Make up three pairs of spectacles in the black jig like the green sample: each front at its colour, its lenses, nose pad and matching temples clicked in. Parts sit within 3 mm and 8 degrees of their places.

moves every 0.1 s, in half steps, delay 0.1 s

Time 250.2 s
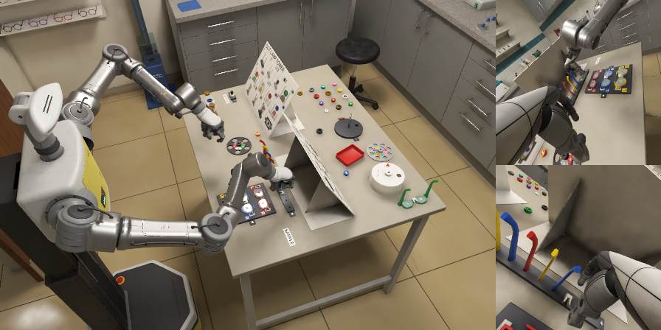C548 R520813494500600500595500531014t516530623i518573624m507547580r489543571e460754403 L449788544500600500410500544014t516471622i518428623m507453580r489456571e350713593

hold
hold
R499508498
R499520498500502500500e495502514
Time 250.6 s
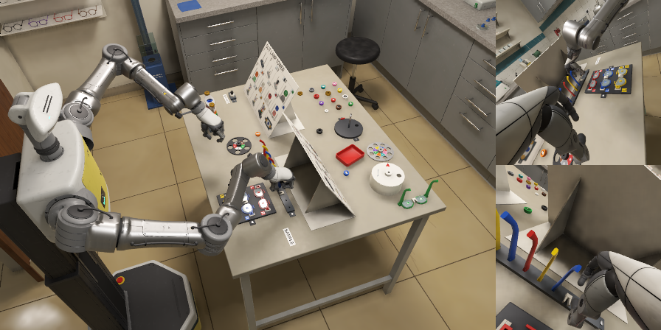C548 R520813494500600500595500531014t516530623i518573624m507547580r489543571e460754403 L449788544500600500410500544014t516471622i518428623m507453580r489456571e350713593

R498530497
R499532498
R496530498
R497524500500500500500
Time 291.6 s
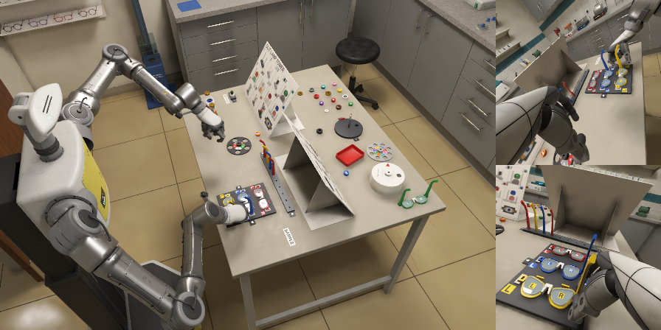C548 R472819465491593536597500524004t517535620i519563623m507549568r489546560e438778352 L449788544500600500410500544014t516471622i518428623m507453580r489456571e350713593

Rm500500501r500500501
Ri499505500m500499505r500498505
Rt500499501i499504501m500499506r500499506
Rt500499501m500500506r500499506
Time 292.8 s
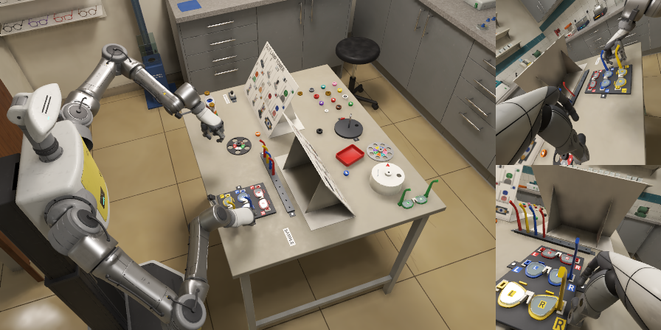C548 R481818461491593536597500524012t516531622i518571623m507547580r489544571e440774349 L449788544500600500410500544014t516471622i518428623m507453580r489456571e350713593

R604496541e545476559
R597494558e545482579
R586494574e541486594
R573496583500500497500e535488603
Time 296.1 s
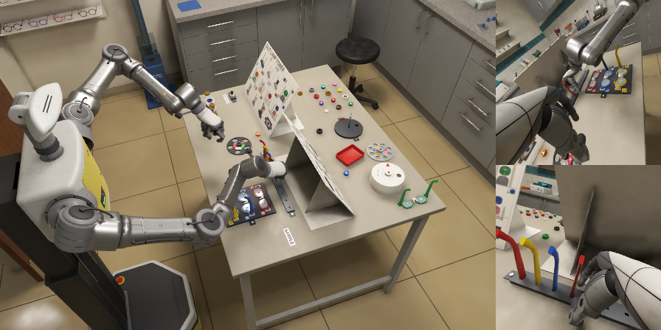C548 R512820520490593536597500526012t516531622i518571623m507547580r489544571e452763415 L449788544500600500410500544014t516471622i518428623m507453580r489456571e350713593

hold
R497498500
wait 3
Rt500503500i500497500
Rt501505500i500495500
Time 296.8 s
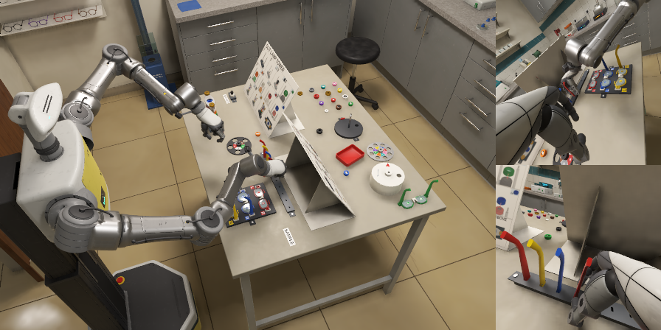C548 R512820522490593536597500526012t516531622i518571623m507547580r489544571e451763417 L449788544500600500410500544014t516471622i518428623m507453580r489456571e350713593

hold
Rt501505500i501495500
Rt501505500i501495500
hold
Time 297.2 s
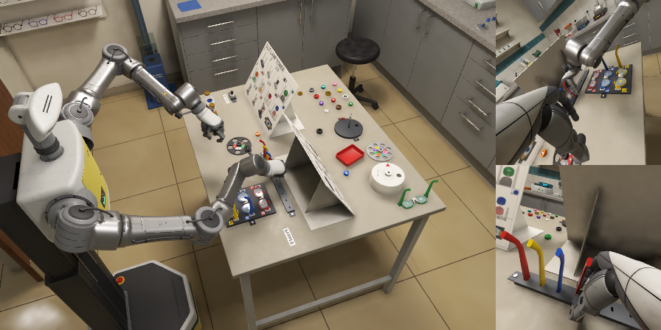C548 R512820522490593536597500526005t517536622i518566624m507547580r489544571e451763417 L449788544500600500410500544014t516471622i518428623m507453580r489456571e350713593

Rt501505500i500495500
Rt500502499i500498499
Rt500505498i500495497m500500498r500500498
Rt501508496i502492495m500500496r500500497
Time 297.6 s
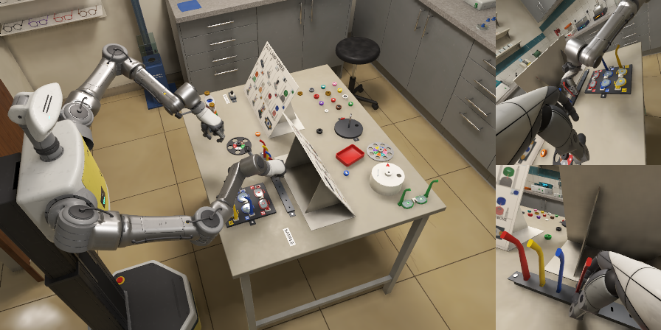C548 R512820522490593536597500526001t518539622i519564624m507547580r489544571e451763417 L449788544500600500410500544014t516471622i518428623m507453580r489456571e350713593

Rt501508497r500500497
Rt500508497i501492496m500500497r500500497
Rt501508498i501492497m500500497r500500497
Rt500508498m500500497r500500497
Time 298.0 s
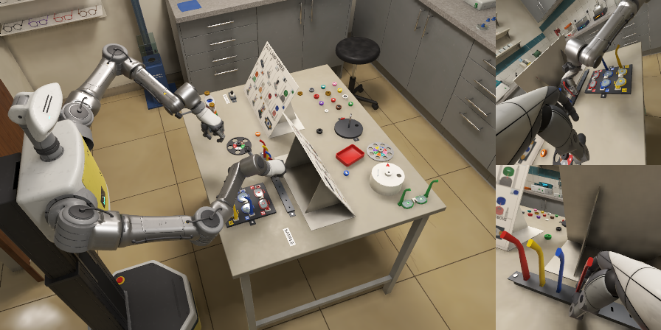C548 R512820522490593536597500526000t518539622i519563623m507547576r489544567e451763417 L449788544500600500410500544014t516471622i518428623m507453580r489456571e350713593

Rt500508498m500500497r500500497
R498494497t500508497m500500497r500501497
R498488497
R499480496t500508497m500500497r500501497
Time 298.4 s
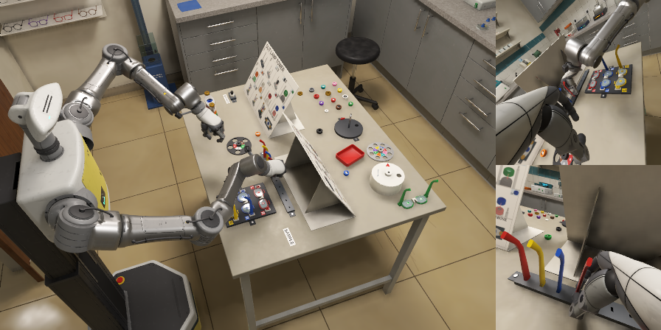C548 R511820522490593536597500526000t518539622i519563623m507547572r489544563e451763417 L449788544500600500410500544014t516471622i518428623m507453580r489456571e350713593

R499476496
R499474481
R495474459t500508497m500501498r499501499
R493480436500502500500e519502434
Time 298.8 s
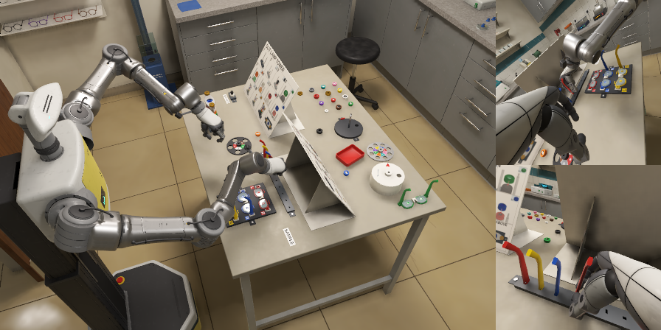C548 R512815520491593536597500526000t518539622i519563623m507547569r489545561e453762414 L449788544500600500410500544014t516471622i518428623m507453580r489456571e350713593

R490488421
R486496412
R485500407500502503500
R484500410
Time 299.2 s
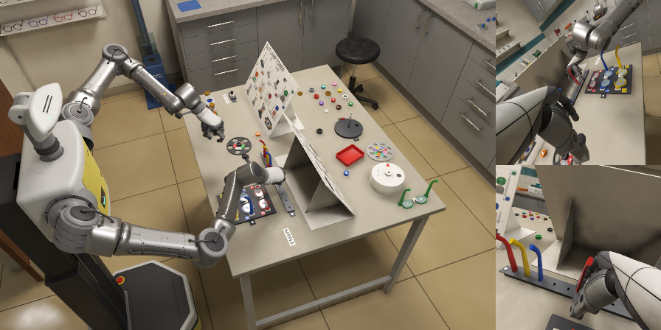C548 R510813503491593537597499525000t518539622i519563623m507548568r488546560e456764397 L449788544500600500410500544014t516471622i518428623m507453580r489456571e350713593

R487500413500502500500t500508497m500501500r500501500e497504418
R486500416500502500500t500508497
R487500418t500508497
R488500422500502503500t500508497
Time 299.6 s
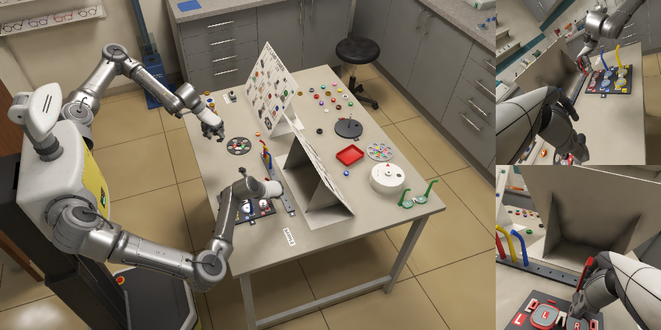C548 R507813486492593537597499523000t518539622i519563623m507549568r488547560e455766379 L449788544500600500410500544014t516471622i518428623m507453580r489456571e350713593

R488500425t500508497
R487502448t500508497
R487508482500500500500t500508497
R491508504t500508497
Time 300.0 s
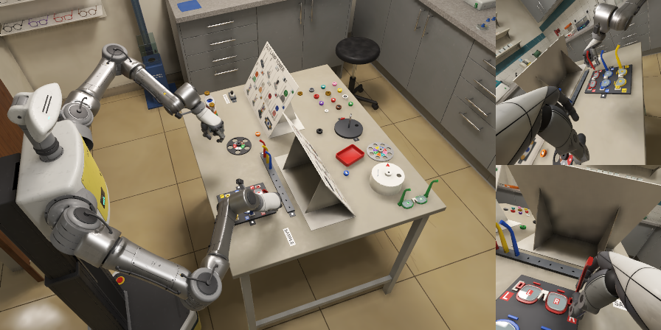C548 R505814473492593537598500522000t518539622i519563623m507549568r488547560e452767366 L449788544500600500410500544014t516471622i518428623m507453580r489456571e350713593

Rt500508497
R498500501t500508497
Rt500508497
Rt500508497
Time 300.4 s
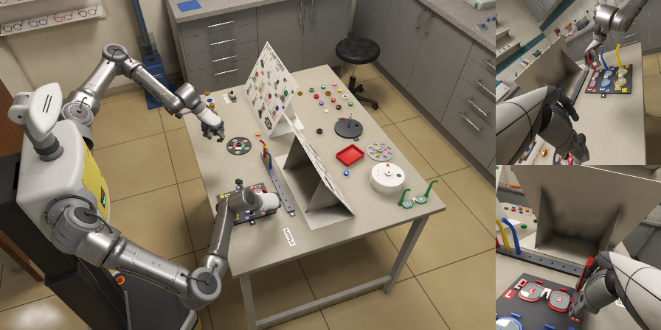C548 R504815475492593537598500522000t518539622i519563623m507549568r488547560e451768366 L449788544500600500410500544014t516471622i518428623m507453580r489456571e350713593

Rt500508497
Rt500508497
Rt500508497
Rt500508497
Rt500508497
Rt500508497
R499502498t500508497
R497506500t500508497e504498505
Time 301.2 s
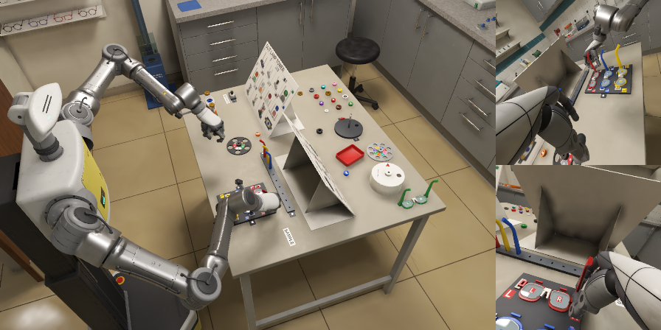C548 R504815475492593537598500522000t518539622i519563623m507549568r488547560e451768366 L449788544500600500410500544014t516471622i518428623m507453580r489456571e350713593

R497510500t500508498
R499508498t500508498
Rt500508497
Rt500508497
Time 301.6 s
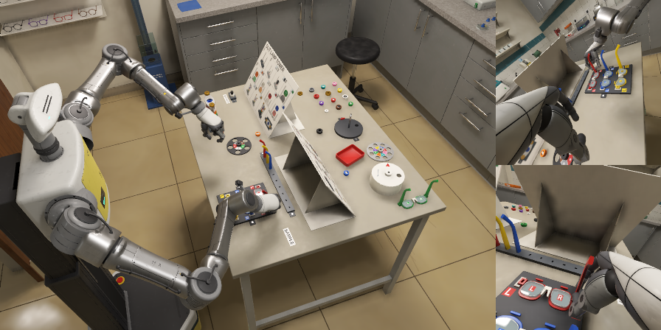C548 R504817475492593537598500522000t518539622i519563623m507549568r488547560e451769367 L449788544500600500410500544014t516471622i518428623m507453580r489456571e350713593

Rt500508497
Rt500508497
Rt500508497
Rt500508497
Rt500508497
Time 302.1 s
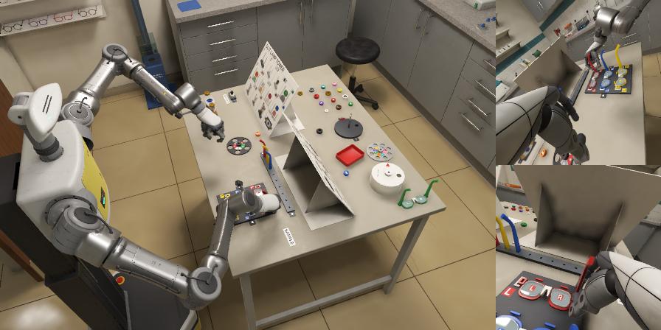C548 R504817475492593537598500522000t518539622i519563623m507549568r488547560e451769367 L449788544500600500410500544014t516471622i518428623m507453580r489456571e350713593

Rt500508497
Rt500510497i501489495
Rt501518493i503482490m500499501r501499501
Rt502523489i505478486
R499502498t502524489
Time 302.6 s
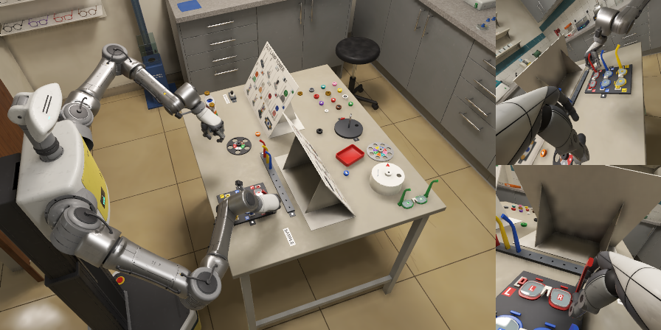C548 R504817475492593537598500522000t518539622i520562623m507548568r489546561e451769367 L449788544500600500410500544014t516471622i518428623m507453580r489456571e350713593

R499508498t502525488i503478486m500500499r500501499
R499512498t502525489m500501499
R499512498t503525489
R499516498t502525489i504478487
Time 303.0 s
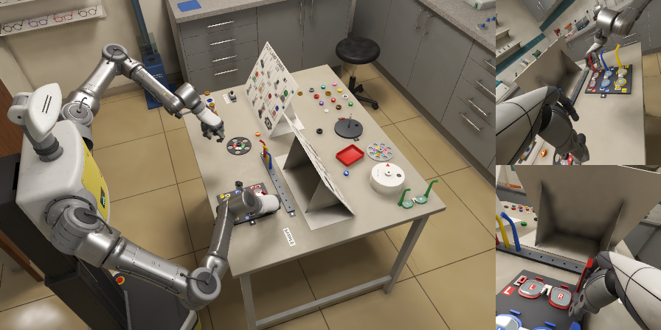C548 R504818475492593537598500522000t518539622i519562623m507548568r489547560e451769367 L449788544500600500410500544014t516471622i518428623m507453580r489456571e350713593

R499520498t502525489
R499524498t502525489
R499526498t503525489
Rt503525489
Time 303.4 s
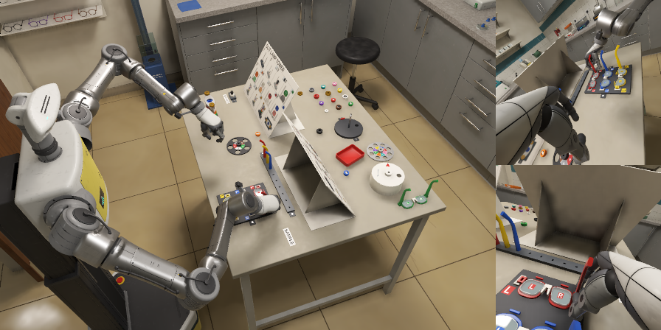C548 R504819475493592537598499522000t518539621i520561622m507549568r489547560e450770367 L448788544500600500410500544014t516471622i518428623m507453580r489456571e350714593

Rt503525490
Rt503525490
Rt503525490
Rt503525490
Rt503525490
Rt502519493i503483491
R499518498t501507498i501494497
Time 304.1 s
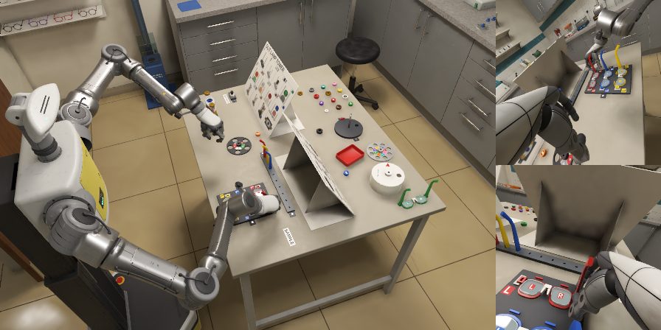C548 R504819475493592537598499522000t518539621i520561622m507549568r489547560e450770367 L448788544500600500410500544014t516471622i518428623m507453580r489456571e351714593

R499512498t500499500i501500500
R498504497i501501500
R498498497t500499501
R498492497t500499500i499501500
